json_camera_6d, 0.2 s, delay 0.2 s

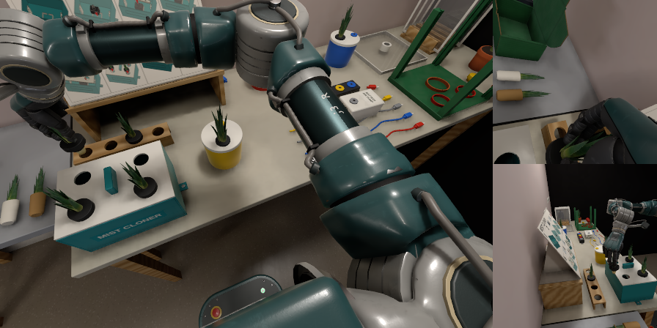R -388 -63 457, 0 54 84, -93 -32 20, 14, tips 15 32 124, 24 61 125, 6 60 125, -10 41 60, -21 40 54. Base. Head -22 57. Camera 556, 0 -54 -84
{"arm": {"position": [-0.388, -0.063, 0.457], "rotation": [-0.376, 0.781, -0.499, -0.927, -0.318, 0.201], "gripper": 0.014, "thumb": [0.015, 0.032, 0.124], "index": [0.024, 0.061, 0.125], "middle": [0.006, 0.060, 0.125], "ring": [-0.010, 0.041, 0.060], "little": [-0.021, 0.040, 0.054]}, "base": [0.000, 0.000, 0.000], "head": [-0.379, 1.001]}

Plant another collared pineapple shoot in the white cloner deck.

{"arm": {"position": [-0.377, -0.013, 0.426], "rotation": [-0.375, 0.779, -0.502, -0.927, -0.314, 0.204], "gripper": 0.000, "thumb": [0.016, 0.036, 0.123], "index": [0.024, 0.058, 0.124], "middle": [0.006, 0.059, 0.124], "ring": [-0.010, 0.041, 0.060], "little": [-0.021, 0.040, 0.054]}, "base": [0.000, 0.000, 0.000], "head": [-0.378, 1.001]}
